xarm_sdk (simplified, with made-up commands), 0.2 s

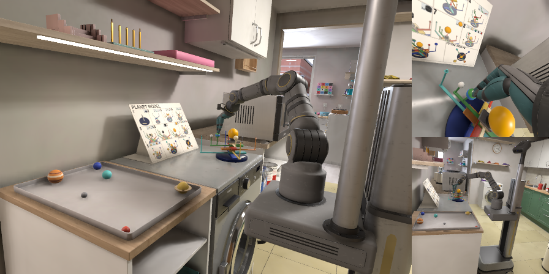R 525 -359 143, 13 12 -98, 71 -70 1, 0, tips 12 33 105, 14 42 105, 6 37 60. Base. Camera -20 796 348, 46 -87 -18, -88 -48 5
arm.set_servo_cartesian([525.4, -359.0, 143.4, 179.4, -10.3, 45.6])
arm.set_gripper_position(0)
arm.move_thumb(12.4, 33.4, 104.9)
arm.move_index(14.1, 41.5, 105.0)
arm.move_middle(5.7, 36.7, 59.5)
base.move(0.0, 0.0, 0.0)

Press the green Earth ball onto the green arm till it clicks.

arm.set_servo_cartesian([525.1, -358.3, 134.8, 180.1, -10.1, 45.5])
arm.set_gripper_position(2)
arm.move_thumb(13.4, 42.2, 101.8)
arm.move_index(15.0, 34.2, 102.2)
arm.move_middle(5.6, 36.7, 56.8)
base.move(0.0, -0.2, 0.0)
